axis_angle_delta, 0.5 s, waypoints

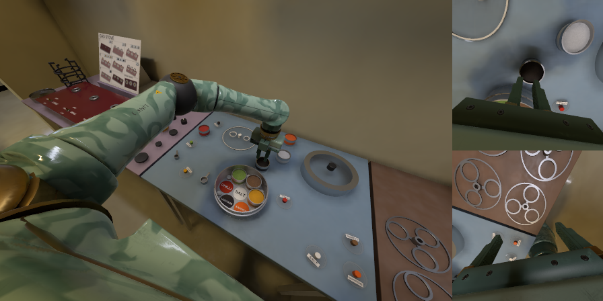R 339 -401 178, -1 0 -100, -82 -58 1, 110. L 552 115 81, -1 1 -100, 0 -100 -1, 20. Base. Camera 127 39 557, 59 34 -73, 50 -87 0

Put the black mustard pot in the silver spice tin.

right position: 0.0 0.0 0.0
left position: 0.9 -0.4 -1.6; rotation: -0.05 -1.00 0.07 0.3
base: 0.0 0.0 0.0
